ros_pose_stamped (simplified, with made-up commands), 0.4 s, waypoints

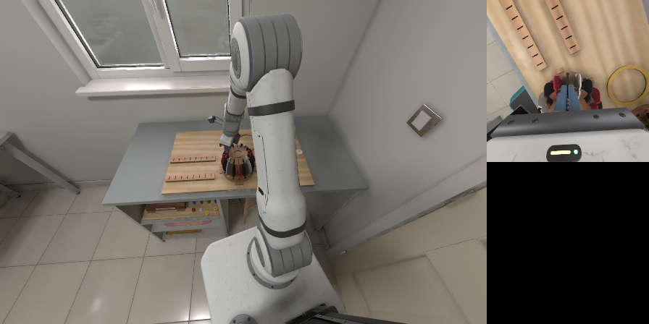R 543 4 150, 12 16 -98, 79 -61 0, 2. Base. Head -20 52. Camera -6 124 760, 58 -22 -78, -35 -94 0
pose: {position: {x: 0.5429, y: 0.0036, z: 0.1505}, orientation: {x: -0.894, y: -0.437, z: -0.088, w: 0.044}}
gripper: {position: 0.0019}
base: {forward: 0.0000, left: 0.0000, turn_left: 0.000}
head: {pan: -0.355, tilt: 0.902}

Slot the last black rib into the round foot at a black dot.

pose: {position: {x: 0.5427, y: 0.0028, z: 0.1512}, orientation: {x: -0.894, y: -0.438, z: -0.084, w: 0.041}}
gripper: {position: 0.0169}
